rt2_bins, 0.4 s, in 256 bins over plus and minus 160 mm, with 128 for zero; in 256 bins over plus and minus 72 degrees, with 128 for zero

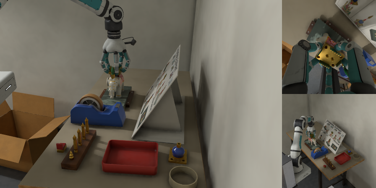R 573 346 151, 1 1 -100, -47 -88 -1, 68, tips 0 -42 147, 35 -11 146, 26 36 146, -23 32 146, -38 -12 146. Camera 623 -812 547, 6 91 -41, 100 -6 1

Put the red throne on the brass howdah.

0 128 128 129 128 128 128 131 128 125 127 134 126 128 129 130 128 125 132 128 123 126 128
